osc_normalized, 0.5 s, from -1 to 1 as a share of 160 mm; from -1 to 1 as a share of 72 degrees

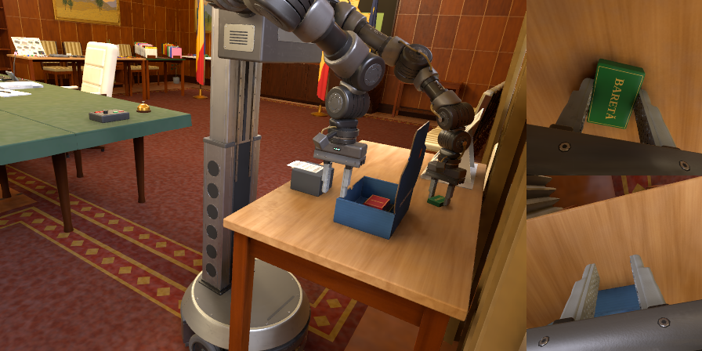R 449 -264 152, 0 0 -100, -100 -10 0, 35. L 602 254 16, 1 0 -100, -95 30 -1, 44. Base. Camera 781 -1012 469, -55 76 -35, 79 61 7

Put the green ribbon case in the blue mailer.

[0.000, 0.000, 0.000, 0.000, 0.000, 0.000, 0.36, -0.061, 0.009, 0.345, 0.001, 0.004, 0.017, 0.26, 0.000, 0.000, 0.000]
